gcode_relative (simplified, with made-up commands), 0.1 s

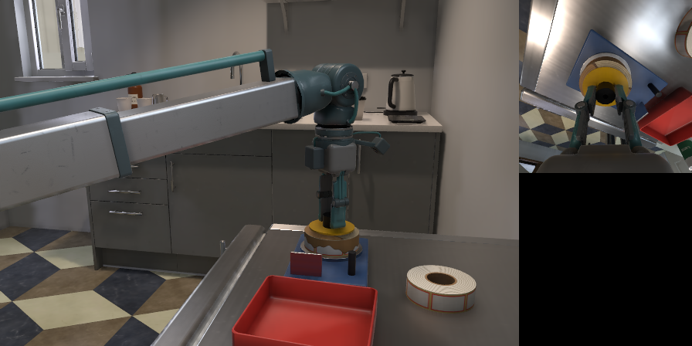R 695 697 83, 0 0 -100, 57 -82 0, 30. Camera 759 -88 346, -23 94 -23, 97 24 -1

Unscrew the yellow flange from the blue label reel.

G91 G1 X0.0 Y0.0 Z0.0 A0.0 B0.0 C0.0 S41.6
